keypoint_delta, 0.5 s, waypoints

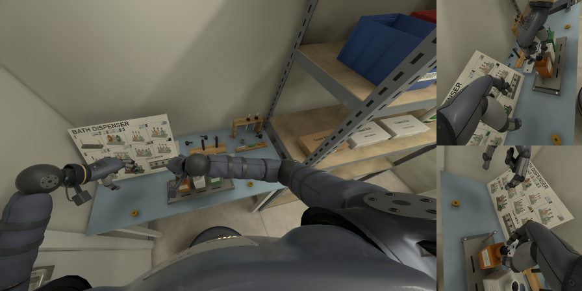R -165 583 252, -3 100 3, -85 -4 52, 13, tips 15 27 125, 15 67 125, 7 43 68, -10 41 60, -22 40 55. L -351 522 214, 0 100 0, -52 0 -85, 62, tips 15 -8 125, 24 -85 125, 6 -85 125, -10 -40 66, -21 -39 60. Base. Camera 738, 0 82 58, 100 0 0

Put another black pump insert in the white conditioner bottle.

R521448523503499494500499506t500499500i500501500m500500506r500499505l501499504 L500500500502500504498500496t500500500i500499500m500500500r500500499l500500500
